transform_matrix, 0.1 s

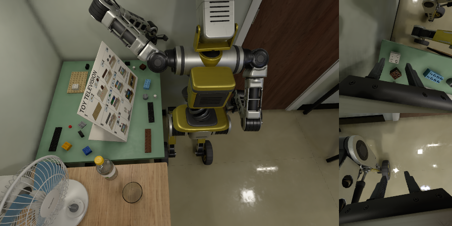R 90 -281 521, 0 0 -100, 18 -98 0, 48. L 314 252 821, 0 0 -100, -100 -5 0, 56. Base. Camera -581 232 1677, 51 -6 -86, -6 -100 4
right matrix: 0.983 0.181 -0.003 0.090 0.181 -0.983 0.001 -0.281 -0.003 -0.002 -1.000 0.521; gripper: 0.048
left matrix: 0.047 -0.999 -0.002 0.314 -0.999 -0.047 -0.003 0.252 0.003 0.002 -1.000 0.821; gripper: 0.056
base: 0.000 0.000 0.000

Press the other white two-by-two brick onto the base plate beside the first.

left matrix: 0.047 -0.999 -0.002 0.314 -0.999 -0.047 -0.003 0.251 0.003 0.002 -1.000 0.810
